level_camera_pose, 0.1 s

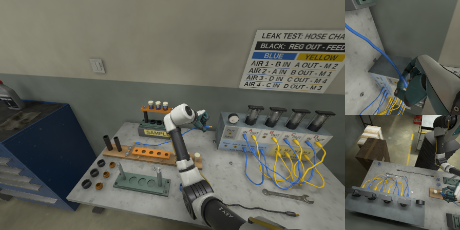R 184 433 516, 72 69 -9, 12 0 99, 4, tips 21 33 106, 18 58 108, 6 45 62, -11 44 55, -22 42 50. Base. Head -22 33. Camera 1500, 0 56 83, 100 -1 0
R546608379572569491512500599004t500500500i500500500m500500500r500500500l500500500 B500500500 E500500

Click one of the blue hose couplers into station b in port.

R546608379572569491512500599000t500512495i502489493r500500499l501500500
